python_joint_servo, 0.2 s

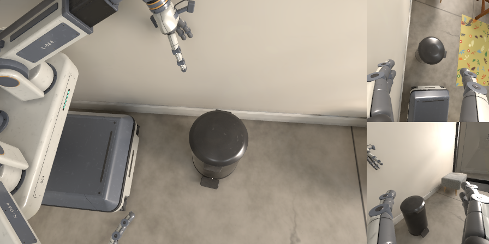R joints 44 86 5 86 -85 -2, 538 -302 724, 75 66 -7, 66 -75 -4, 126, tips 0 -75 146, 12 74 147, -12 74 147. L joints 16 114 75 18 -95 84, 580 239 752, 38 -22 -90, 5 -97 25, 126, tips 0 75 145, 12 -74 147, -12 -74 147. Torso joints 265. Camera 671 -233 1375, -11 36 -93, 99 10 -8
right.servo_j([0.765, 1.493, 0.005, 1.508, -1.485, -0.036])
right.gripper.move(0.126)
right.move_thumb(0.000, -0.075, 0.146)
right.move_index(0.012, 0.074, 0.147)
right.move_middle(-0.012, 0.074, 0.147)
left.servo_j([0.273, 1.982, 0.075, 0.318, -1.652, 1.475])
left.gripper.move(0.126)
left.move_thumb(0.000, 0.075, 0.145)
left.move_index(0.012, -0.074, 0.147)
left.move_middle(-0.012, -0.074, 0.147)
torso.move(0.265)

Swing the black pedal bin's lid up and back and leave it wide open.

right.servo_j([0.766, 1.503, 0.004, 1.506, -1.486, -0.026])
left.servo_j([0.273, 1.990, 0.077, 0.317, -1.660, 1.477])
torso.move(0.239)
